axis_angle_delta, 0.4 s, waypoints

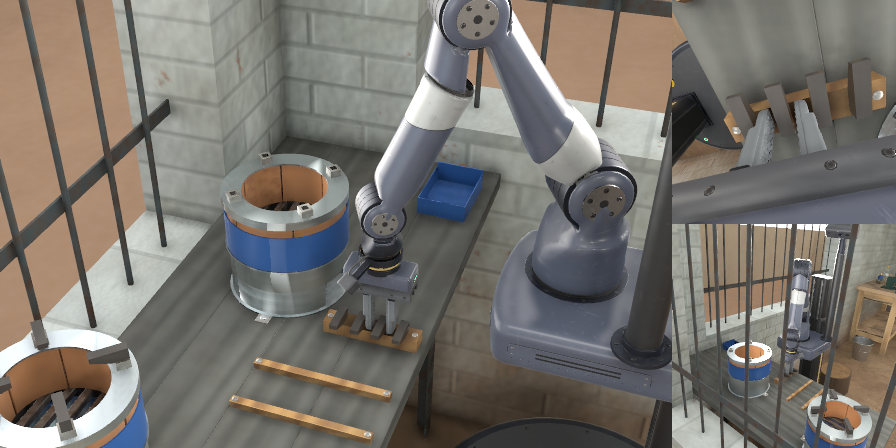R 345 153 42, -1 0 -100, 100 1 -1, 24. Base. Camera -24 1280 1073, 30 -76 -57, -93 -35 -2

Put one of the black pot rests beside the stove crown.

position: 0.0 0.0 -0.3; rotation: 0.64 -0.74 0.19 0.1; gripper: 0.0
base: 0.0 0.0 0.0
